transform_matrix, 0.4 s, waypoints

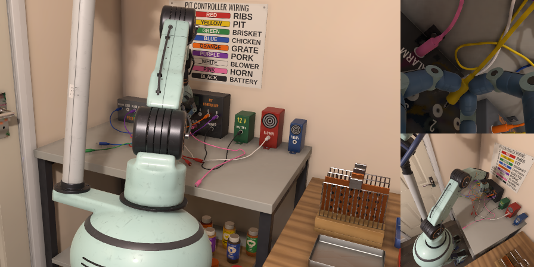R 579 264 73, 20 10 -97, -41 91 1, 7, tips 0 -16 132, 9 5 130, -8 6 131. Base. Camera -882 -491 529, 87 39 -30, 42 -90 4
matrix: -0.891 -0.406 0.201 0.579 -0.395 0.914 0.096 0.264 -0.223 0.006 -0.975 0.073; gripper: 0.007; thumb: 0.000 -0.016 0.132; index: 0.009 0.005 0.130; middle: -0.008 0.006 0.131
base: 0.000 0.000 0.000

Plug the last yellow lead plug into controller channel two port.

matrix: -0.887 -0.406 0.221 0.587 -0.394 0.914 0.100 0.264 -0.242 0.001 -0.970 0.073; gripper: 0.000; thumb: 0.000 -0.005 0.125; index: 0.006 -0.004 0.126; middle: -0.006 -0.004 0.126
